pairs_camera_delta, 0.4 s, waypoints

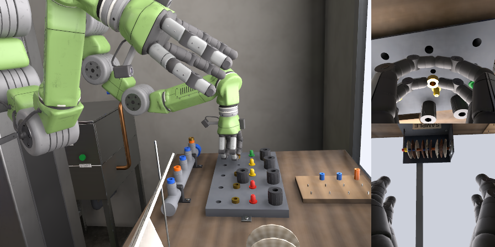R 47 -78 427, 86 52 -3, 20 -27 94, 126, tips 18 -74 147, 18 74 147, -18 74 147, -18 -74 147. L 152 115 1002, 11 96 26, 36 -28 89, 0, tips 18 8 130, 18 -4 130, -18 -15 130, -18 15 130. Base. Camera 409, -10 -96 -26

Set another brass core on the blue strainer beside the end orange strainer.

R: position x=-1 y=+0 z=+0 rotation rx=+0.2 ry=-0.1 rz=+0.6 index index_x=+0 index_y=+0 index_z=+0 middle middle_x=+0 middle_y=+0 middle_z=+0 | L: position x=-54 y=-36 z=+1 rotation rx=+0.2 ry=-0.2 rz=+0.4 thumb thumb_x=+0 thumb_y=+0 thumb_z=-1 index index_x=+0 index_y=+1 index_z=-1 middle middle_x=+0 middle_y=+1 middle_z=-1 ring ring_x=+0 ring_y=-1 ring_z=-1 | base forward=+0 left=+0 turn_left=+0.0
